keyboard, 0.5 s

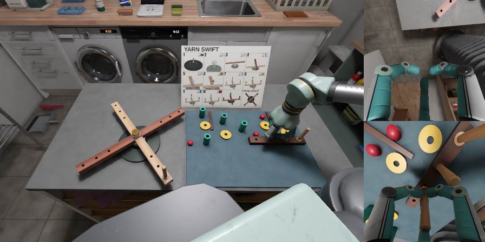R 364 571 404, 0 100 0, 4 0 -100, 7, tips 0 -11 132, 10 6 132, -10 6 132. L -435 333 122, 0 100 0, 91 0 42, 22, tips 0 19 133, 17 -10 133, -16 -10 133. Base. Head -24 50. Camera 628, 0 77 64, 100 0 0

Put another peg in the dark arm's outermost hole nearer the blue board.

R> a91 r33 w30 x7
